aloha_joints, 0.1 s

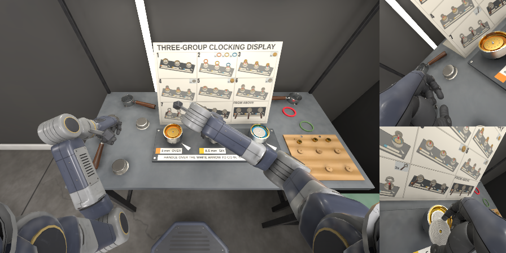R joints 13 46 -68 91 5 -110 89, 499 -80 103, 0 -1 -100, 77 -64 0, 32, tips 14 14 125, 15 78 125, 6 44 67, -10 41 60, -22 40 54. L joints 17 16 9 111 19 -95 -29, 457 293 121, 1 0 -100, -98 19 -1, 4, tips 18 -33 106, 18 -61 108, 7 -43 74, -10 -40 66, -21 -39 60. Torso joints 665. Base. Head 0 53. Camera 108 1 659, 60 0 -80, 0 -100 0
[0.290, 0.275, 0.153, 1.941, 0.330, -1.660, -0.514, 0.04, 0.018, -0.033, 0.106, 0.018, -0.061, 0.108, 0.007, -0.043, 0.074, -0.010, -0.040, 0.066, -0.021, -0.039, 0.060, 0.231, 0.801, -1.194, 1.595, 0.087, -1.926, 1.558, 0.33, 0.014, 0.014, 0.125, 0.015, 0.078, 0.125, 0.006, 0.044, 0.067, -0.010, 0.041, 0.060, -0.022, 0.040, 0.054, 0.665, 0.000, 0.000, 0.000, 0.000, 0.925]

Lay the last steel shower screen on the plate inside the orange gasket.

[0.291, 0.276, 0.153, 1.941, 0.332, -1.662, -0.514, 0.05, 0.018, -0.033, 0.106, 0.019, -0.061, 0.108, 0.007, -0.044, 0.073, -0.010, -0.040, 0.066, -0.021, -0.039, 0.060, 0.035, 0.869, -1.127, 1.434, 0.124, -1.915, 1.633, 0.17, 0.014, 0.019, 0.124, 0.015, 0.073, 0.125, 0.006, 0.044, 0.067, -0.011, 0.042, 0.060, -0.021, 0.040, 0.054, 0.664, 0.000, 0.000, 0.000, 0.000, 0.925]
